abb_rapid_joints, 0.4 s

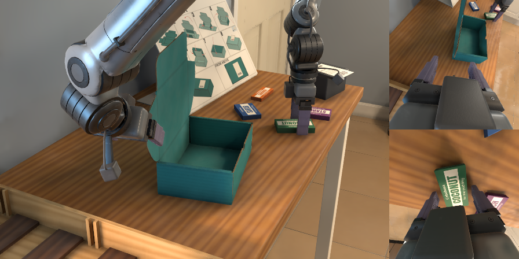R joints 22 55 -92 101 -28 -42 100, 175 -277 868, 0 0 -100, 19 -98 0, 82. L joints 68 46 -116 72 -19 43 35, 478 205 1039, -6 -79 -61, -100 7 0, 76. Torso joints 782. Base. Camera 220 1016 1457, 17 -89 -43, -98 -18 0
T_ROB_R: MoveAbsJ [21.9,55.2,-91.8,101.2,-27.9,-42.1,99.7], vmax, fine, tool0;
T_ROB_R: g_MoveTo 81.5;
T_ROB_L: MoveAbsJ [67.9,45.7,-115.8,72.1,-19.0,43.2,34.8], vmax, fine, tool0;
T_ROB_L: g_MoveTo 75.7;
Set_torso [782.3];
Set_base [0.0,0.0,0.0];

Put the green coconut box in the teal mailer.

T_ROB_R: g_MoveTo 55.5;
Set_base [0.0,0.2,0.0];
